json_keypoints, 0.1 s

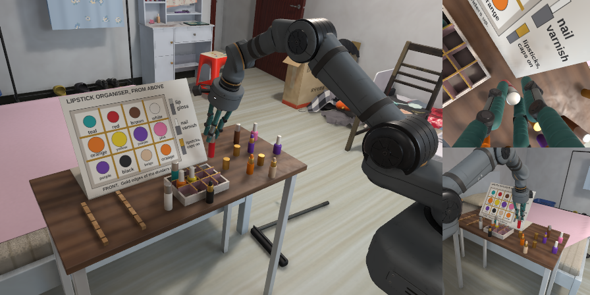R 771 74 880, 31 7 -95, 93 21 31, 24. Base. Camera -10 655 1375, 68 -55 -48, -60 -80 6
{"arm": {"points": [734.8, 65.8, 994.1, 750.9, 69.1, 873.2, 792.1, 78.3, 887.1]}, "base": [0.0, 0.0, 0.000]}

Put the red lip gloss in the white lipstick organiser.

{"arm": {"points": [724.5, 103.6, 1004.5, 741.8, 110.6, 884.6, 774.6, 123.2, 895.7]}}
